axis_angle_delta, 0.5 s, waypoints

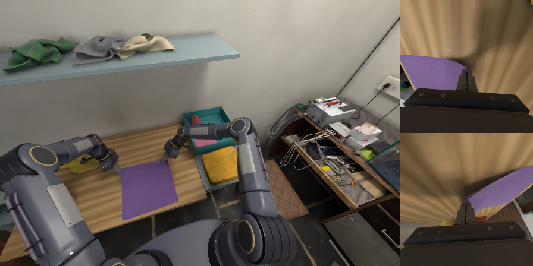R 556 52 842, -9 67 -74, -99 -1 12, 2. L 556 296 844, -12 -18 -98, 99 1 -12, 2. Base. Camera 51 -21 1571, 65 -19 -73, -28 -96 0

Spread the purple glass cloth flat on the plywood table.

right position: 7.3 0.1 -2.0; rotation: 0.01 -1.00 0.03 3.6; gripper: 0.0
left position: 7.3 0.1 -2.0; rotation: 0.08 -1.00 -0.01 3.9; gripper: 0.0
